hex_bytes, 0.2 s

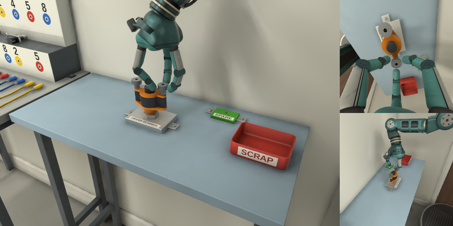R -18 277 589, 5 100 2, 97 -5 25, 32, tips 0 -25 152, 21 12 152, -21 12 152. Base. Camera 393, -1 52 85, 100 1 0

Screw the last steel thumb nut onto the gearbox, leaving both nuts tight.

7FF7FC7FA80E83426BC6F800800800800800800800800800800800800
